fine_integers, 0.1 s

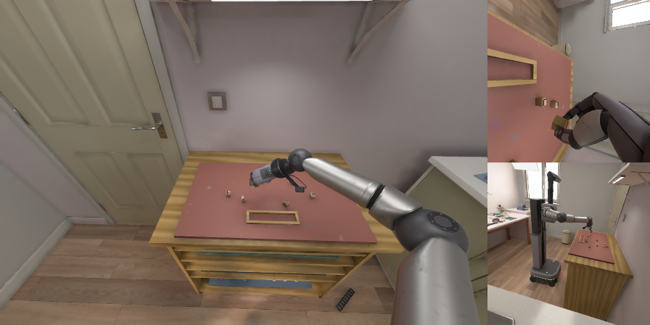R 581 -48 969, 54 19 -82, -34 94 0, 5, tips 13 26 104, 13 51 105, 6 37 54, -8 35 49. Base. Head 0 40. Camera 136 -2 1443, 76 0 -64, 0 -100 0
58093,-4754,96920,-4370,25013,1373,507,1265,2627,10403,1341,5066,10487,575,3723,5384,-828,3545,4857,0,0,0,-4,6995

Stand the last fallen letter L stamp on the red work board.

58075,-4969,96239,-4370,25009,1373,0,1288,3258,10224,1422,4479,10298,571,3724,5376,-827,3571,4915,-16,11,0,12,6997
